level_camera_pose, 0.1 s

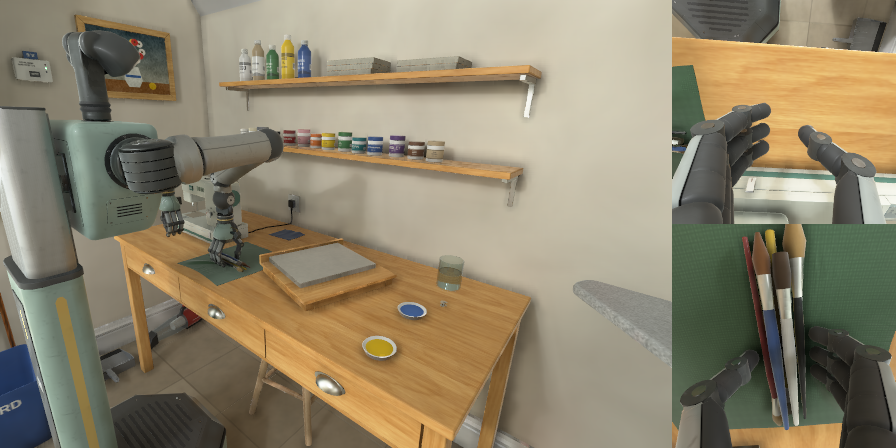R -394 533 1220, 1 100 0, -66 0 -75, 54, tips 0 -37 145, 23 34 147, 0 35 147, -23 36 147. L -655 464 1334, 0 100 -1, -77 0 64, 30, tips 0 25 145, 23 -23 147, 0 -23 147, -23 -23 146. Base. Camera 551, 1 30 95, 100 -3 0
R402633555501600500434500425054t500500500i500500500m500500500r500500500 L336616583500600499423500564030t500500500i500500500m500500500r500500500 B500500500

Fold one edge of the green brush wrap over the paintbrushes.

R402633555501600500434500425047t500506498i500496500m500496500r500496499 Lt500501500
